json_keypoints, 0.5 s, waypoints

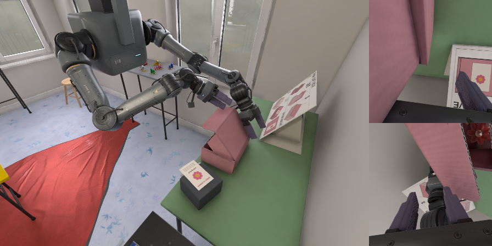R 639 51 1029, 81 32 -49, -57 30 -76, 45. L 790 133 888, 63 -7 -78, 11 99 0, 94. Base. Camera 871 -564 1420, -47 63 -62, 81 59 -2
{"right": {"points": [541.8, 12.0, 1087.7, 658.0, 41.2, 1054.3, 620.6, 60.6, 1004.7]}, "left": {"points": [714.4, 141.4, 981.4, 795.7, 189.8, 888.1, 783.7, 76.4, 888.5]}, "base": [0.0, 0.0, 0.000]}

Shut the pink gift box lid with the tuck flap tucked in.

{"right": {"points": [545.0, 30.5, 1104.6, 657.1, 69.2, 1063.3, 611.5, 68.1, 1004.9]}, "base": [0.0, -0.1, 0.000]}
